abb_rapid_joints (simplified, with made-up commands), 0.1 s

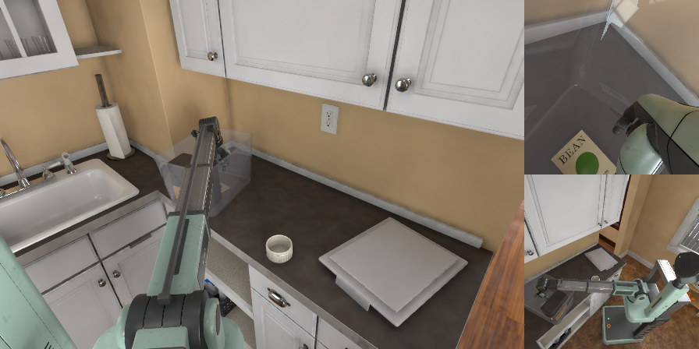R joints -1 97 192 192 -9 -82 31, 865 10 89, -30 17 -94, 81 -47 -34, 53, tips 14 0 124, 15 93 125, 6 43 71, -10 40 63. Torso joints 630. Camera -299 -193 766, 85 0 -52, -2 -100 -4
MoveAbsJ [-1.0,96.8,191.5,191.6,-8.6,-82.1,31.0], v10, fine, tool0;
g_MoveTo 53.3;
Set_thumb [14.4,-0.4,124.3];
Set_index [14.8,92.9,125.3];
Set_middle [6.3,42.9,70.8];
Set_ring [-9.9,39.6,62.7];
Set_torso [629.7];

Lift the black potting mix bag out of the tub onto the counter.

MoveAbsJ [-1.0,96.8,191.6,191.6,-8.6,-82.2,31.0], v10, fine, tool0;
g_MoveTo 52.7;
Set_thumb [14.5,0.6,124.3];
Set_index [14.9,93.1,125.3];
Set_middle [6.3,43.3,73.6];
Set_ring [-9.9,39.9,65.2];
